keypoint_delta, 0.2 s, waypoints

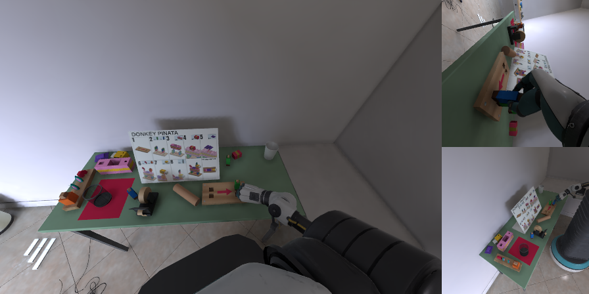R 102 684 348, -19 72 66, -98 -21 -5, 10, tips 15 28 124, 16 61 125, 6 45 62, -10 43 56, -22 42 51. Base. Head -25 46. Camera 769, 0 72 69, 100 0 0

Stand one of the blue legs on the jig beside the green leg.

R502500498492500499511505500t502523492i504478491m500500500r500500500l500500500 B500500500
